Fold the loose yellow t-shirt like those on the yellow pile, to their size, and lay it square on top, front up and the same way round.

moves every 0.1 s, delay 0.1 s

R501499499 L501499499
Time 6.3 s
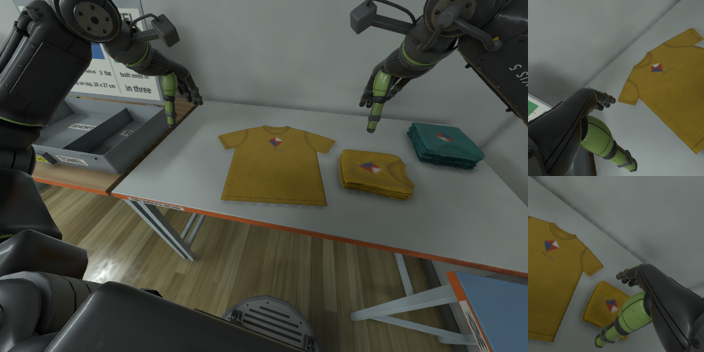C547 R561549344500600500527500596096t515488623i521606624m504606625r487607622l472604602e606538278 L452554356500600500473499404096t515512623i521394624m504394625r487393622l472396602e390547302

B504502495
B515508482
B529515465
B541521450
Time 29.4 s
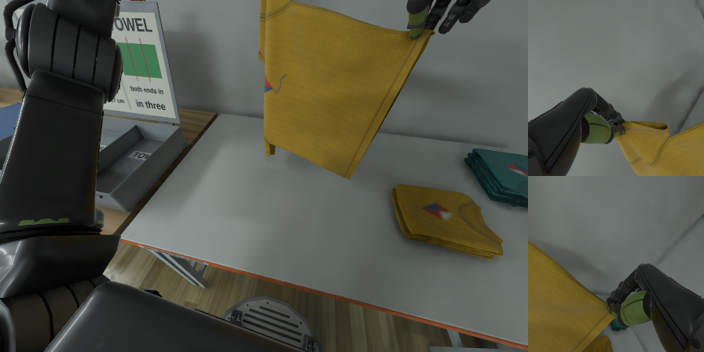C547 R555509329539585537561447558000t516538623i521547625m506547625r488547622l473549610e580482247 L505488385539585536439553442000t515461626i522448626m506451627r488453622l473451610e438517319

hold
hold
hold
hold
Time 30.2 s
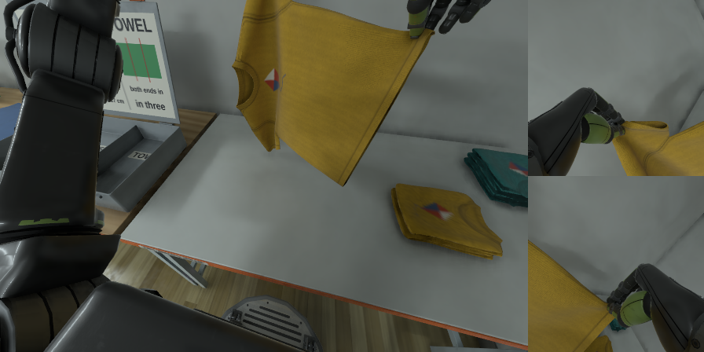C547 R555509329539585537561447558000t516538623i521547625m506547625r488547622l473549610e579482247 L505488385539585536439553442000t515461626i522448626m506451627r488453622l473451610e437517319

hold
hold
hold
hold
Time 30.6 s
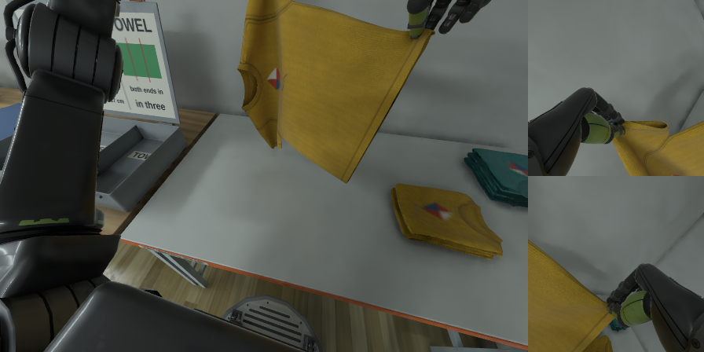C547 R555509329539585537561447558000t516538623i521547625m506547625r488547622l473549610e579482247 L505488385539585536439553442000t515461626i522448626m506451627r488453622l473451610e437517319

hold
hold
hold
hold
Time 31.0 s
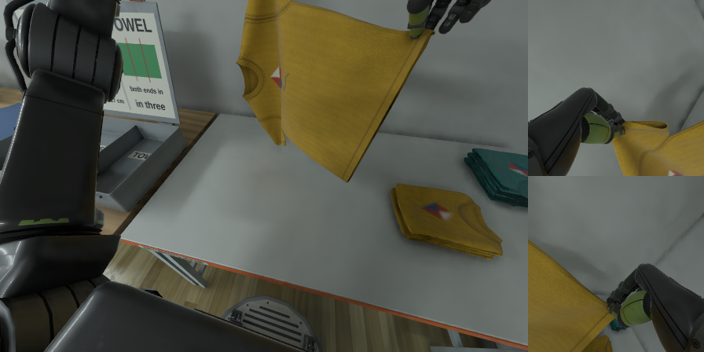C547 R555509329539585537561447558000t516538623i521547625m506547625r488547622l473549610e579482247 L505488385539585536439553442000t515461626i522448626m506451627r488453622l473451610e437517319

hold
hold
hold
hold
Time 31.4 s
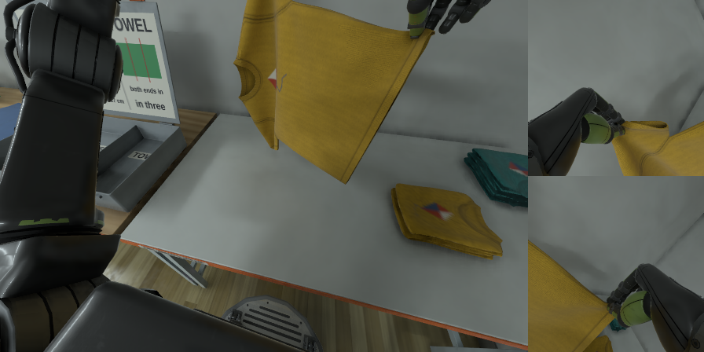C547 R555509329539585537561447558000t516538623i521547625m506547625r488547622l473549610e579482247 L505488385539585536439553442000t515461626i522448626m506451627r488453622l473451610e437517319

hold
hold
hold
hold
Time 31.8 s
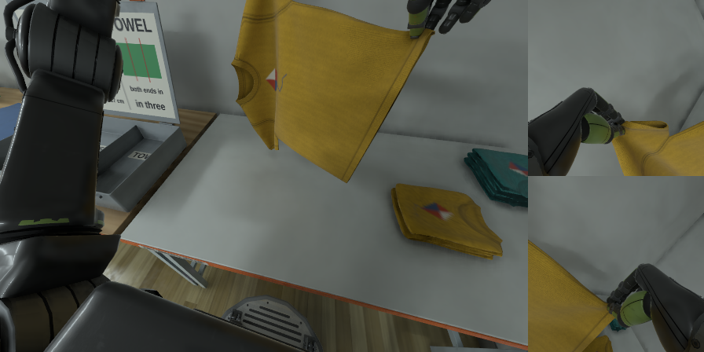C547 R555509329539585537561447558000t516538623i521547625m506547625r488547622l473549610e579482247 L505488385539585536439553442000t515461626i522448626m506451627r488453622l473451610e437517319

hold
hold
hold
hold
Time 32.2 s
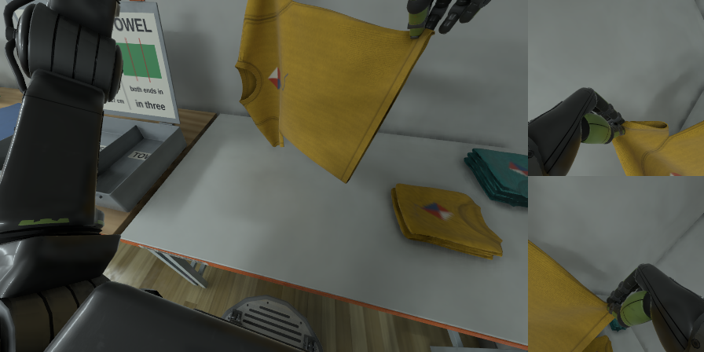C547 R555509329539585537561447558000t516538623i521547625m506547625r488547622l473549610e579482247 L505488385539585536439553442000t515461626i522448626m506451627r488453622l473451610e437517319

hold
hold
hold
hold
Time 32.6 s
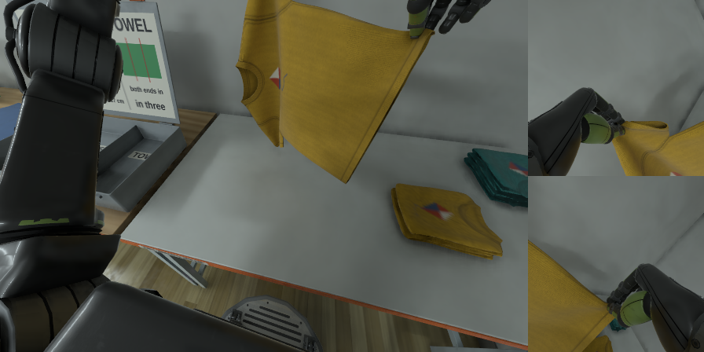C547 R555509329539585537561447558000t516538623i521547625m506547625r488547622l473549610e579482247 L505488385539585536439553442000t515461626i522448626m506451627r488453622l473451610e437517319

hold
hold
hold
hold
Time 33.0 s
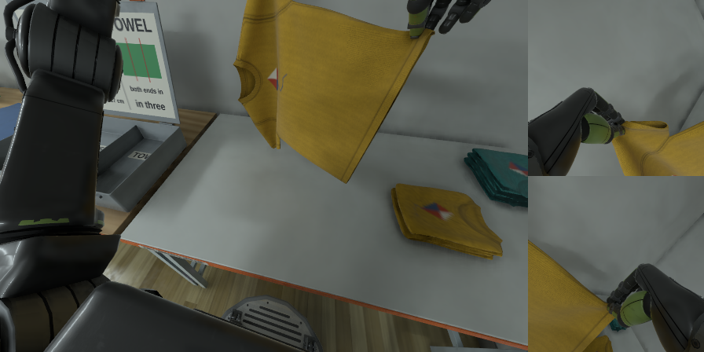C547 R555509329539585537561447558000t516538623i521547625m506547625r488547622l473549610e579482247 L505488385539585536439553442000t515461626i522448626m506451627r488453622l473451610e437517319

hold
hold
hold
hold
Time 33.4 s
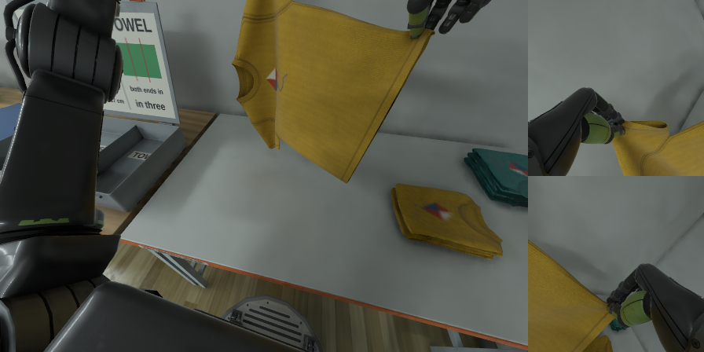C547 R555509329539585537561447558000t516538623i521547625m506547625r488547622l473549610e579482247 L505488385539585536439553442000t515461626i522448626m506451627r488453622l473451610e437517319

hold
hold
hold
hold
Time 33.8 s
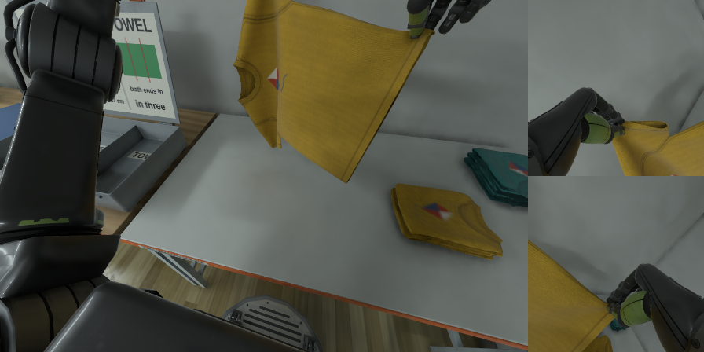C547 R555509329539585537561447558000t516538623i521547625m506547625r488547622l473549610e579482247 L505488385539585536439553442000t515461626i522448626m506451627r488453622l473451610e437517319

hold
hold
hold
hold
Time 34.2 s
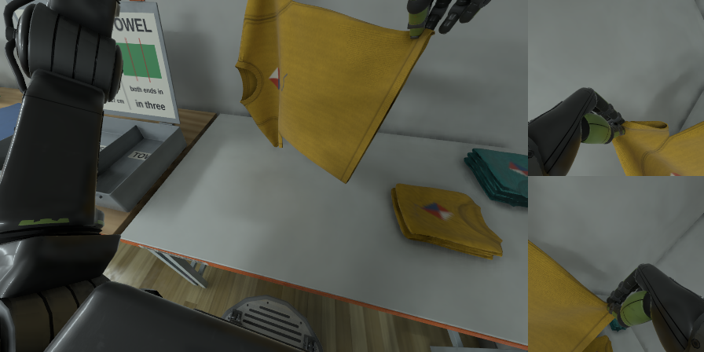C547 R555509329539585537561447558000t516538623i521547625m506547625r488547622l473549610e579482247 L505488385539585536439553442000t515461626i522448626m506451627r488453622l473451610e437517319

hold
hold
hold
hold
hold
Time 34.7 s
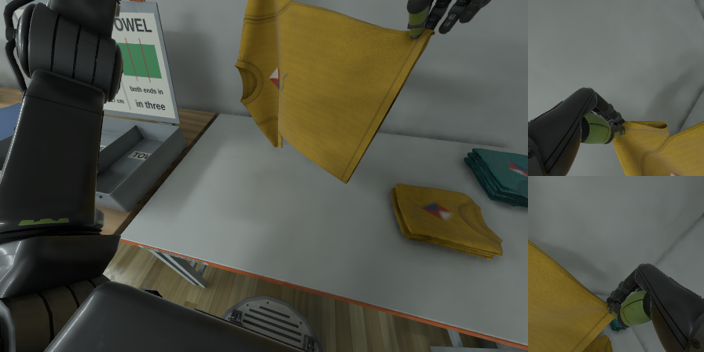C547 R555509329539585537561447558000t516538623i521547625m506547625r488547622l473549610e579482247 L505488385539585536439553442000t515461626i522448626m506451627r488453622l473451610e437517319

hold
hold
hold
hold
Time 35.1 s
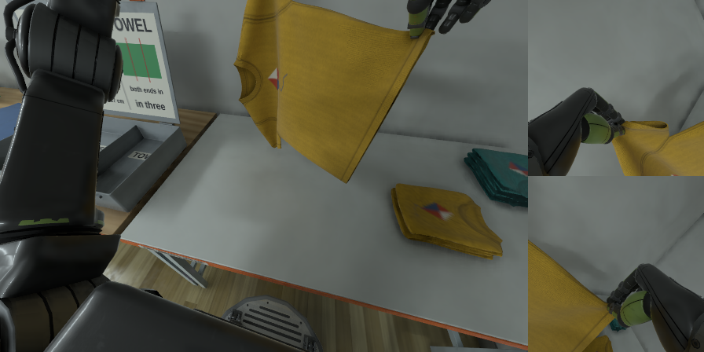C547 R555509329539585537561447558000t516538623i521547625m506547625r488547622l473549610e579482247 L505488385539585536439553442000t515461626i522448626m506451627r488453622l473451610e437517319

hold
hold
hold
hold
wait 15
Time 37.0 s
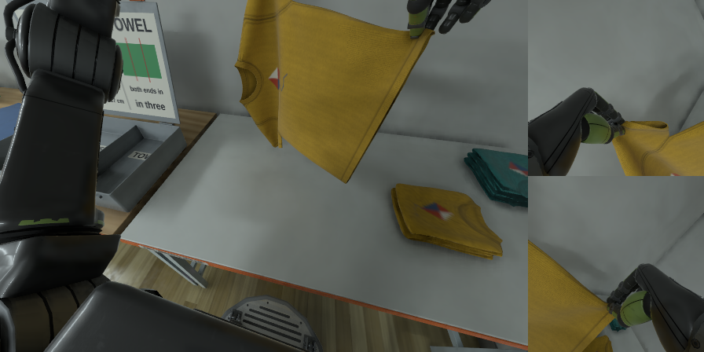C547 R555509329539585537561447558000t516538623i521547625m506547625r488547622l473549610e579482247 L505488385539585536439553442000t515461626i522448626m506451627r488453622l473451610e437517319

hold
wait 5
R503499502500499500500 L501499500500499500500
R506499506501498499500 L501499503501498499500
R509500511502497499500 L503499505502497499500
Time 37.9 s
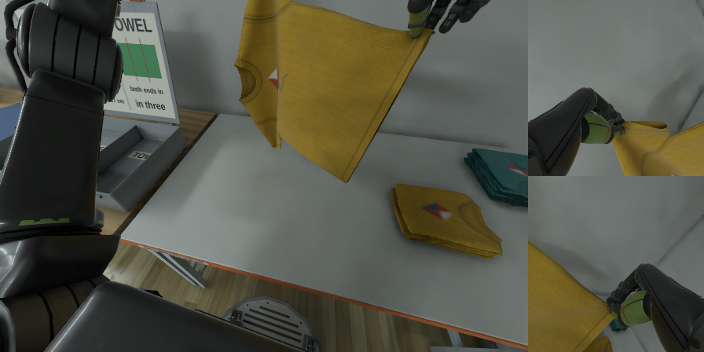C547 R556509330539584537561447559000t516538623i521547625m506547625r488547622l473549610e580483248 L505488386539585537439553441000t515461626i522448626m506451627r488453622l473451610e437517320

R511500515502496499500 L504499506502496498500
R513499517502496498500 L505498507502496498500
R514499517502496498500 L504499508502496498500
R514499518502495498500 L505499509502495498500
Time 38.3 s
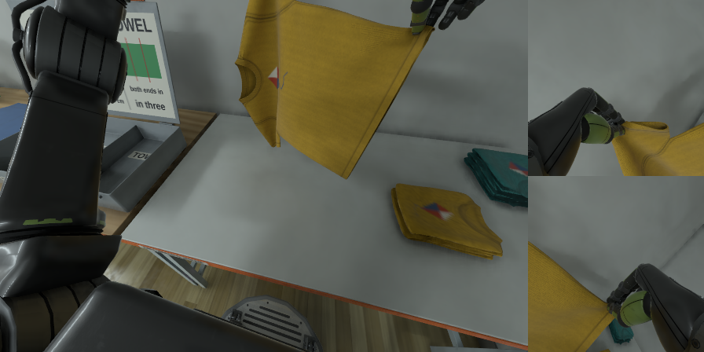C547 R560509338539582541556443560000t516538623i521547625m506547626r488547622l473549610e583485249 L506488389539582541444557440000t515461626i522448626m506451627r488453622l473451610e438518320

R514500518502495498500 L505499509502495498500
R514499518503495498500 L505499508503495498500
R514499518503495498500 L505500508503495498500
R513499518503496498500 L505499508502496498500
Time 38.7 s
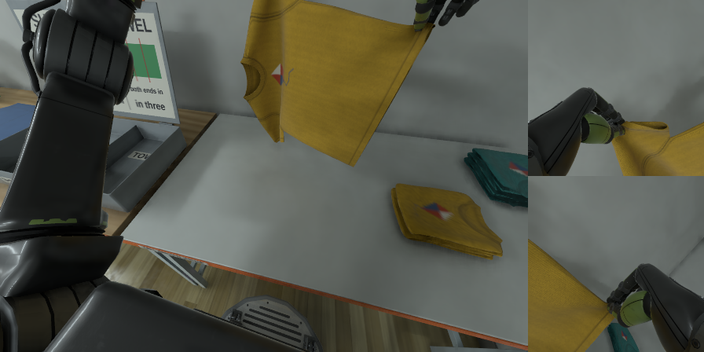C547 R566509346538580547550440563000t516538623i521547625m506547626r488547622l473549610e587488251 L508488394538580547450560438000t515461626i522448626m506451627r488453622l473451610e440518320

R513500518503496499500 L505498508502496498500
R513500519503495499500 L505499508503495498500
R513500518503495498500 L505499508503495498500
R513499518503495498500 L506499508503495499500
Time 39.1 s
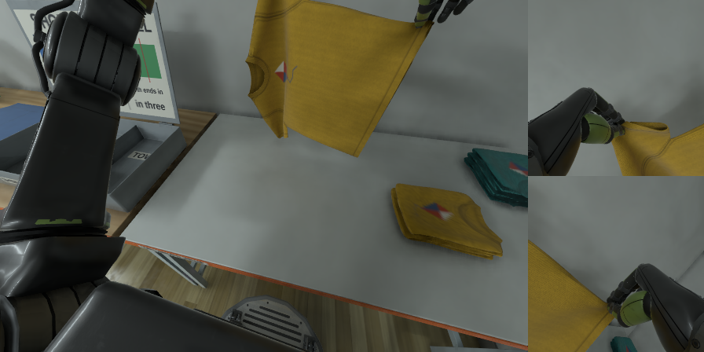C547 R572509355536577552544437563000t516538623i521547625m506547626r488547622l473549610e591491254 L510488398537577552456564437000t515461626i522448626m506451627r488453622l473451610e442519321

R513499518503495498500 L506499508503495499500
R513499519503495498500 L505499508503495498500
R512500519503495499500 L505499508503495498500
R512500520503495499500 L506500509503495498500
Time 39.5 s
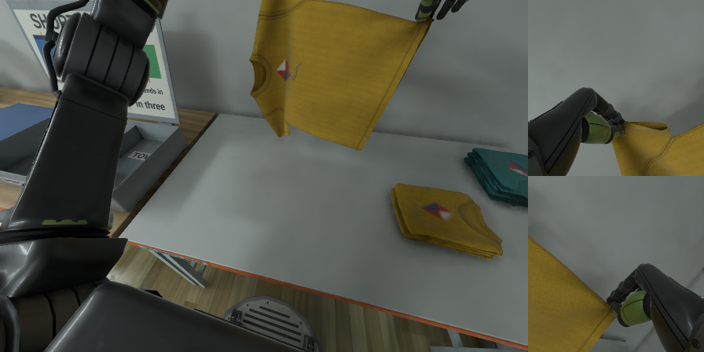C547 R578509364534574557538433564000t515541622i521548625m506548626r488547622l473549610e594495256 L513488403534574558462567437000t515461626i522448626m506451627r488453622l473451610e444519321

R513500520503495498500e504508507 L507500509503495498500
R514500522504494498500e504509508 L507501510503494498500
R514501524505494498500 L507501510504494498500
R515501525505494498500 L509501510504494498500
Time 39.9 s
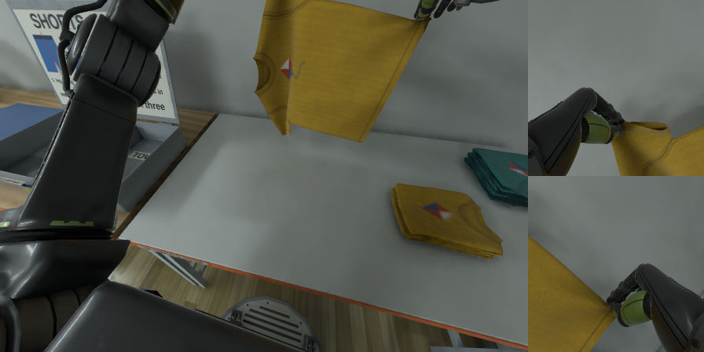C547 R583509374531571564531429564000t515541622i521548625m506548626r488547622l473549610e597499260 L516489408531570564469571437000t515461626i522448626m506451627r488453622l473451610e448520321

R515502525504494498500 L509502511504493498500
R515502524504494499500 L509502510504493498500
R514502523504494499500 L508503509504494499500
R512503521504494499500 L508503508504495499500
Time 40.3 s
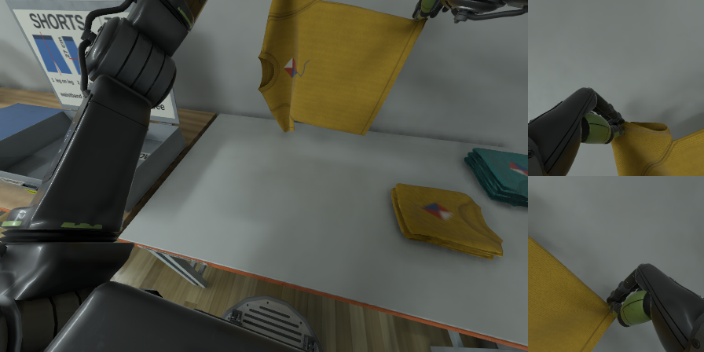C547 R590511386527566570524425562000t515541622i521548625m506548626r488547622l473549610e598504265 L520490413527566570477575438000t515461626i522448626m506451627r488453622l473451610e453520321

R510504518504495499500 L506504507503495499500
R508504515504496499500 L505504505503496499500
R506504511503497499500 L503505503502497499500
R502506504501498500500 L501507500
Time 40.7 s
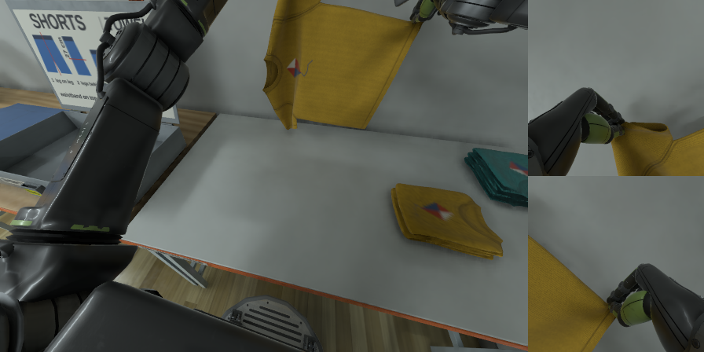C547 R594513394523562575519422560000t515541622i521548625m506548626r488547622l473549610e599510269 L522492416523562575482578441000t515461626i522448626m506451627r488453622l473451610e458521321

R499508497499499500500 L499509495499499500500e493503502
R497513489497500501500 L496513488497499501500
R495516482495500501500 L494515482495500502500
R494515479494500502500 L493515480494500502500
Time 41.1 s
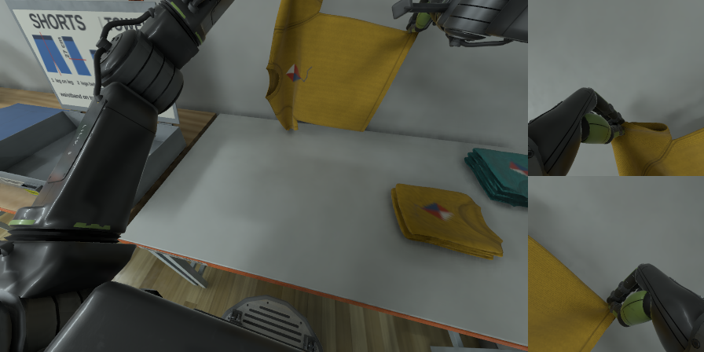C547 R594518392521565573518424562000t515541622i521548625m506548626r488547622l473549610e601512269 L522497413521564574482577438000t515461626i522448626m506451627r488453622l473451610e454523323

R494513480494500502500 L493513480494500502500
R494510479494500502500 L493511479494500502500
R494509478494500502500e504492488 L493509478494500502500
R493508478494500501500 L493508478494500502500
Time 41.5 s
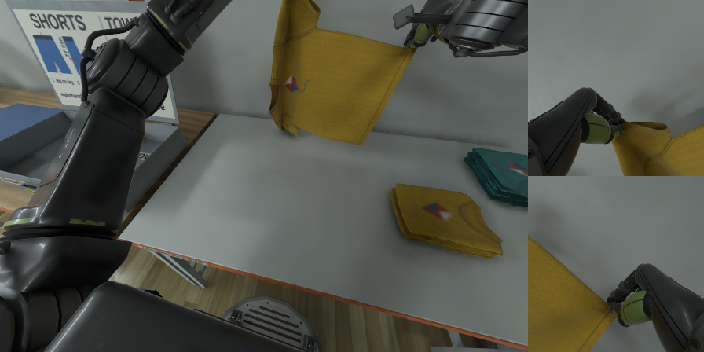C547 R592524383519571568520430568000t515541622i521548625m506548626r488547622l473549610e605510263 L519503405519571568480571432000t515461626i522448626m506451627r488453622l473451610e447526324

R493508478494500501500 L493508478494501501500
R494510480494500501500 L493510480494500501500
R495511481494500502500 L494512481494500502500
R495514482495500502500 L495513482494500502500
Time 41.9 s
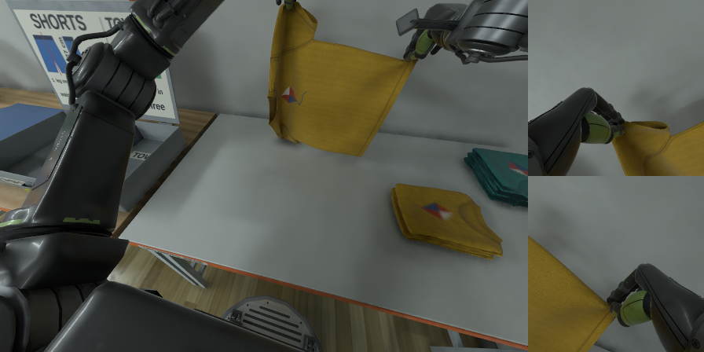C547 R589529374518577561522436574000t515541622i521548625m506548626r488547622l473549610e608508258 L517508396518577562479564426000t515461626i522448626m506451627r488453622l473451610e441527324

R495514482495500501500 L495514483495500502500e489501499
R495514484495500501500 L495514484496500502500
R495513486496500501500 L495513485496500501500
R496512489497501501500t504525488 L496512488496500501500
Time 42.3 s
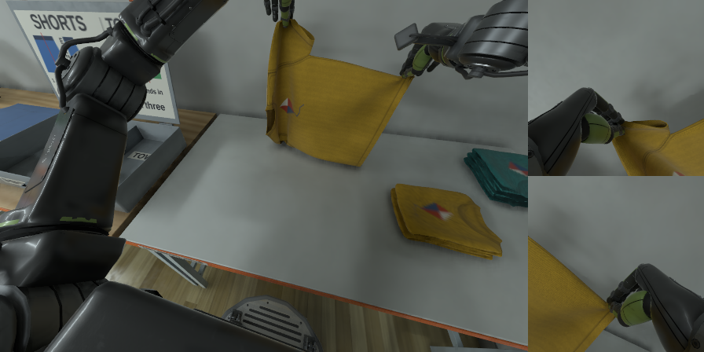C547 R587536367516581556523442578000t515541622i521548625m506548626r488547622l473549610e610508254 L514515389516581556477559422000t515461626i522448626m506451627r488453622l473451610e437528324

R497508492498500501500 L497508492
R499504495 L498503496499500500500
R500500497499500500500 L499500498
hold
